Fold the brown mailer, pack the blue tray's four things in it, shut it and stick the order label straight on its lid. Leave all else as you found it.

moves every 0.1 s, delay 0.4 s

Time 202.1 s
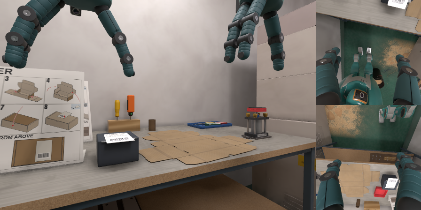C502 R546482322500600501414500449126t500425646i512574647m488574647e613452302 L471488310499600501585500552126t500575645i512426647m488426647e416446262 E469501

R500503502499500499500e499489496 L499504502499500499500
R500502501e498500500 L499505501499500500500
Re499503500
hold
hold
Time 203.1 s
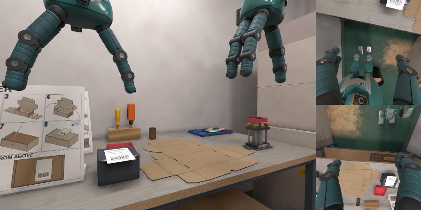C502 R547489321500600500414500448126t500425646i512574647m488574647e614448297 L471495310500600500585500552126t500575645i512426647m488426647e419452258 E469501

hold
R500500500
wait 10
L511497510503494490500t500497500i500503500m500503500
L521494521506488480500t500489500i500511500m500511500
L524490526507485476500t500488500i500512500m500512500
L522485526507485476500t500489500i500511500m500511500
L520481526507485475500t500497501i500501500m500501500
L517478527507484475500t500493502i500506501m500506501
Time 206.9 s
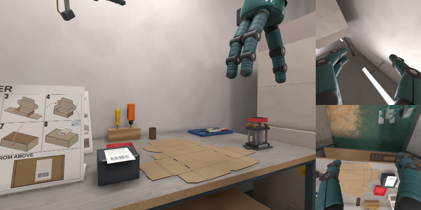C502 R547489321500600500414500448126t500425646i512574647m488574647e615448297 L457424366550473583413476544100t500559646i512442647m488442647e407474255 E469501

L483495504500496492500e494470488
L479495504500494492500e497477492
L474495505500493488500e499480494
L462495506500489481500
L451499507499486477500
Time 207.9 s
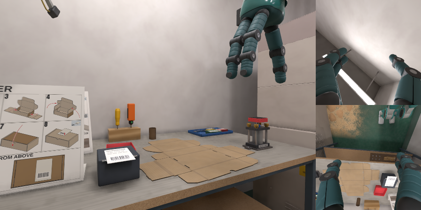C502 R547489321500600500414500448126t500425646i512574647m488574647e614448297 L428417371508457590404520518100t500559646i512442647m488442647e402454247 E469501

L477548500481487482500e505489499
L488554498477490485500e506490501
L498558495474493488500e506491501
L507558491473495490500e507491501
L514560487471498491500
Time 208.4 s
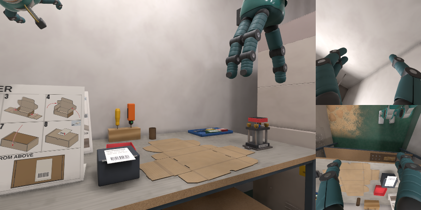C502 R547489321500600500414500448126t500425646i512574647m488574647e615448297 L405434372467482592419556482100t500559646i512442647m488442647e403448245 E469501

L520555485471502493500
L525551481472505495500
L529550476471507496500
L531545473472509496500
L533541471473511497500
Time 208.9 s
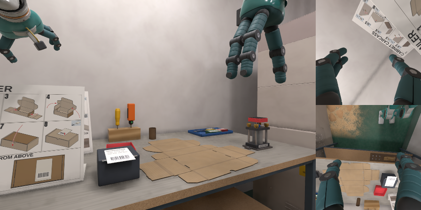C502 R547489321500600500414500448126t500425646i512574647m488574647e614448297 L406466367459533585433552447100t500559646i512442647m488442647e406444246 E469501

L532537469474513498500e503501503
L533532466474515498500e504501504
L532528464474516498500e504502504
L531525462475517497500
L529522461476517497500
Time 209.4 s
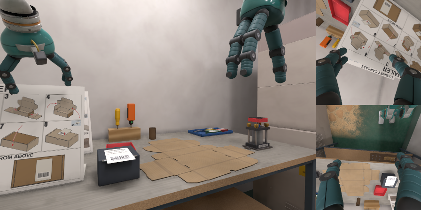C502 R547489321500600500414500448126t500425646i512574647m488574647e614448297 L425494350476577559424523439100t500559646i512442647m488442647e408444248 E469501

L528516460477518497500
L526513458478519497500
L525510457478520497500e502503502
L518506466483516497500
L508502484
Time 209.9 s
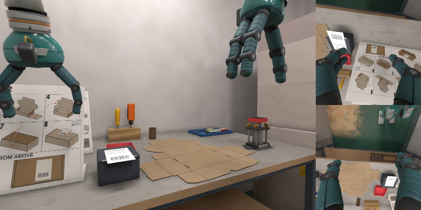C502 R547489321500600500414500448126t500425646i512574647m488574647e615448297 L442507329493597523408503461100t500559646i512442647m488442647e409447250 E469501

hold
L500500501499500500500
hold
L500500500500500500500
hold
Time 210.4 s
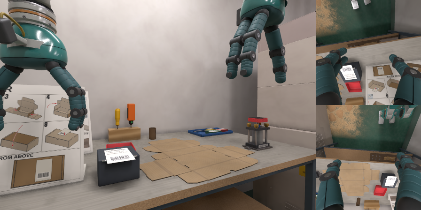C502 R547489321500600500414500448126t500425646i512574647m488574647e614448297 L450510314500600501402500481100t500559646i512442647m488442647e409448251 E469501

R498501498499500501500
R496502496498499503500
R493504494496498504500
R490505491494496506500
R486506488493495508500
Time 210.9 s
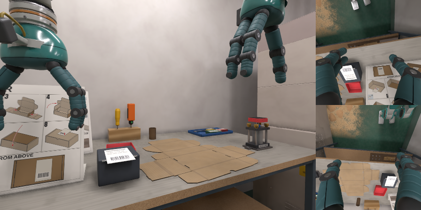C502 R547489321500600500414500448126t500425646i512574647m488574647e615448297 L450510314500600500402500481100t500559646i512442647m488442647e409448251 E469501

R484507484491495510500
R481506482489495512500
R478504480488495514500
R475502478487496516500
R473500477486497518500
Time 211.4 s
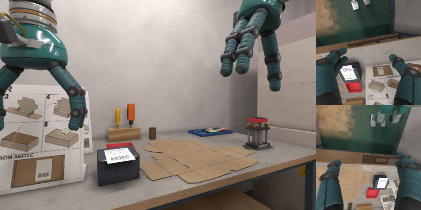C502 R541491316490599489418485444126t500425646i512574647m488574647e615449297 L450510314500600500402500481100t500559646i512442647m488442647e409448251 E469501

R471496477485498520500
R469491478484499522500
R468486481484502523500
R467482486483505524500e505511502
R467477492483507525500e505513502
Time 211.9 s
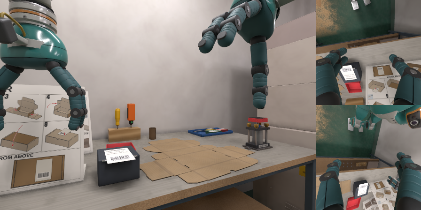C502 R527492303464586465432450446126t500425646i512574647m488574647e617452296 L450510314500600500402500481100t500559646i512442647m488442647e409448251 E469501

R467473500483511526500
R469472511484515525500
R472472522485518524500e505513502
R475473533486522522500
R478477544488525519500
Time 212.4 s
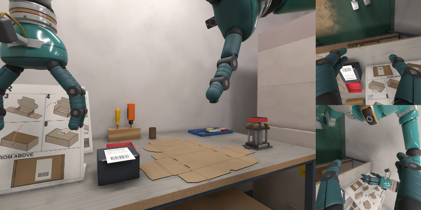C502 R506479296426543449464410476126t500425646i512574647m488574647e619457297 L450510314500600500402500481100t500559646i512442647m488442647e409448251 E469501

R483486553489527514500
R487493559490529510500e500513506
R492503560491530505500e497511507
R496515558492528499500e496510508
R499526553491526493500
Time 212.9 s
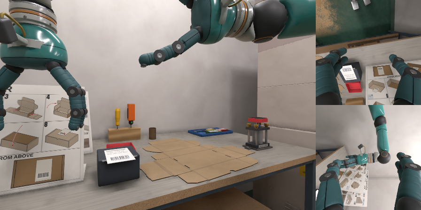C502 R494467313403504476495400505126t500425646i512574647m488574647e619462298 L450510314500600500402500481100t500559646i512442647m488442647e409448251 E469501

R501537546490523487500e494509510
R503544536490519483500
R504552525489515479500e491506512
R505552515490510477500e489505513
R505548505491505476500e488502512
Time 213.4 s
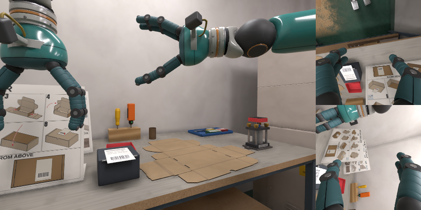C502 R491474344404505526501402522126t500425646i512574647m488574647e617467303 L450510314500600500402500481100t500559646i512442647m488442647e409448251 E469501

R504542498493500477500e487500512
R503532494495496478500e486498512
R502527491497493479500e486498512
R500520490498491481500e485497512
R499514490499490483500e485494511
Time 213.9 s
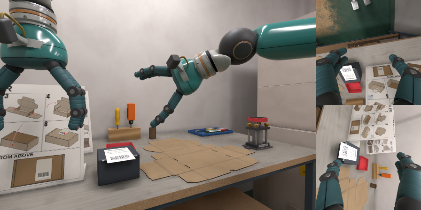C502 R493501353421547538468414540126t500425646i512574647m488574647e612470309 L450510314500600500402500481100t500559646i512442647m488442647e409448251 E469501

R499508490500489484500e485491510
R500507489500487485500e485491509
R501504490500487485500e483490509
R502502490500487486500e486488507
R502502488500487487500e486487506
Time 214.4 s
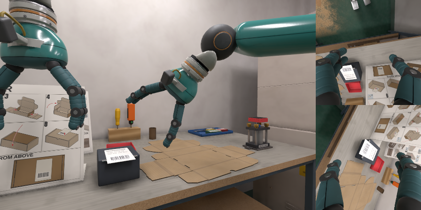C502 R494514348438574525434433535126t500425646i512574647m488574647e604468315 L450510314500600500402500481100t500559646i512442647m488442647e409448251 E469501

R503499489500487488500e487488505
R504497489499487488500e486488505
R505498490499488489500e487488504
R505496491499489490500e491487502
R506495491499490491500e492488501
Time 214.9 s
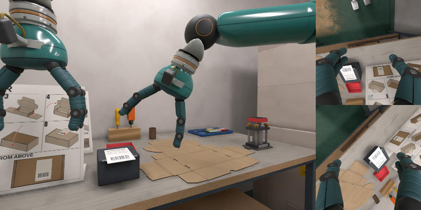C502 R495516342455588512413453515126t500425646i512574647m488574647e596462319 L450510314500600500402500481100t500559646i512442647m488442647e409448251 E469501

R506495492499490492500e492489501
R505495493499491493500e493490501
R505496494499493494500e493492501
R504495495499494495500e495492500
R504496496499494495500e495493501
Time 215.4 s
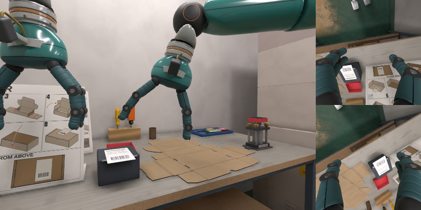C502 R499514336472596501404472494126t500425646i512574647m488574647e589454321 L450510314500600500402500481100t500559646i512442647m488442647e409448251 E469501

R504497497500495496500e496495501
R503498498500497497500e498497500
R501498498
R500499499499499500500
hold
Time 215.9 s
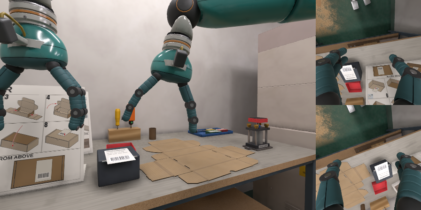C502 R502512333482598497403481483126t500425646i512574647m488574647e586451321 L450511314500600500402500481100t500559646i512442647m488442647e410448251 E469501

R500500500500500500500
hold
hold
hold
B500498500
B500496501
